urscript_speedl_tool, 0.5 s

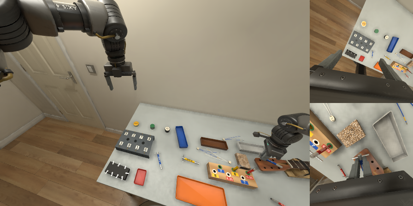R 652 652 257, 4 99 -14, 57 10 82, 10. L -160 281 448, 0 100 0, 100 0 2, 110. Base. Camera 758, 0 65 76, 100 0 0

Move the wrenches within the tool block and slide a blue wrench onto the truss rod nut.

speedl(in_tool([-0.004, -0.017, 0.008, 0.08, -0.19, -0.66]), a=5) # right
rq_move(254) # right
speedl(in_tool([0.000, 0.000, 0.000, 0.00, 0.00, 0.00]), a=5) # left
rq_move(0) # left
set_base([0.000, 0.000, 0.000])
